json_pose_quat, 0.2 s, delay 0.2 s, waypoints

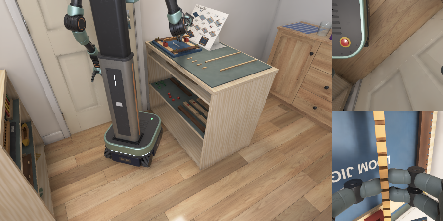R 497 -244 885, 45 44 -78, 55 55 63, 3, tips 0 -13 129, 12 6 130, -12 7 130. L 81 286 609, 0 6 -100, 3 100 6, 126, tips 0 75 145, 12 -74 147, -12 -74 147. Base. Camera -1185 -607 1480, 75 20 -62, 26 -97 0
{"right": {"position": [0.497, -0.244, 0.885], "rotation": [0.129, 0.361, 0.871, 0.308], "gripper": 0.003, "thumb": [0.000, -0.013, 0.129], "index": [0.012, 0.006, 0.130], "middle": [-0.012, 0.007, 0.130]}, "left": {"position": [0.081, 0.286, 0.609], "rotation": [0.003, -0.013, -0.999, -0.030], "gripper": 0.126, "thumb": [0.000, 0.075, 0.145], "index": [0.012, -0.074, 0.147], "middle": [-0.012, -0.074, 0.147]}, "base": [0.000, 0.000, 0.000]}

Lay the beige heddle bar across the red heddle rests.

{"right": {"position": [0.495, -0.245, 0.884], "rotation": [0.119, 0.364, 0.878, 0.286], "gripper": 0.000, "thumb": [0.000, -0.001, 0.122], "index": [0.012, -0.003, 0.124], "middle": [-0.012, -0.001, 0.124]}, "left": {"position": [0.080, 0.286, 0.610], "rotation": [0.002, -0.012, -0.999, -0.030]}}
